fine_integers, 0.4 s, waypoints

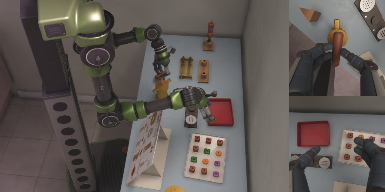R 551 -180 945, 49 -8 -87, -17 -99 0, 74, tips 0 -46 145, 12 45 147, -12 45 146. L 381 100 953, -1 1 -100, 42 -91 -2, 13, tips 0 15 143, 12 -15 146, -12 -15 145. Base. Camera 89 -1247 2409, 9 64 -76, 98 -18 -3
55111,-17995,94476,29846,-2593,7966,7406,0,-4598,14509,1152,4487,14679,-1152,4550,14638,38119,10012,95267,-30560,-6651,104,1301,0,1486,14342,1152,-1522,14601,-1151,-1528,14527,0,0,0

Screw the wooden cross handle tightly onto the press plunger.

55170,-18002,94399,29849,-2592,7951,7440,0,-4607,14477,1151,4510,14709,-1152,4553,14638,38169,9939,94396,-27916,-14341,8,0,0,-1355,12773,1152,916,13472,-1151,875,13373,-4,-3,-1
